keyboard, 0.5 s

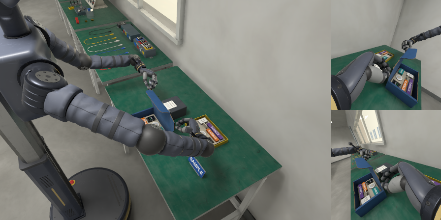R 69 787 707, -68 56 48, 42 -24 88, 3, tips 15 38 124, 24 56 125, 6 56 126, -10 40 66, -21 39 60. L -88 787 1009, 1 55 -84, -96 23 14, 0, tips 15 -42 123, 23 -53 125, 6 -53 124, -10 -40 64, -21 -39 58. Base. Camera 1753, 0 69 72, 100 -1 0

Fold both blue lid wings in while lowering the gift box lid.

R> a1 w2 x1 L> s3 z3
